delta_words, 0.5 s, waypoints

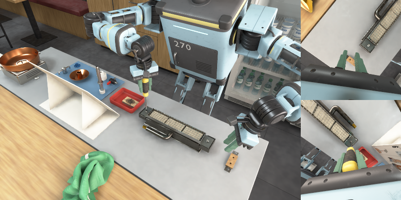R -31 607 755, 2 100 0, -93 1 -36, 29. L 277 651 472, -37 93 7, 15 -1 99, 24. Base. Camera 802, -1 67 74, 100 1 0

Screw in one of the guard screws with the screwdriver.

R right 1 down 3 away 1 tipaway 1 cw 51 close 29 L right 0 B500500500
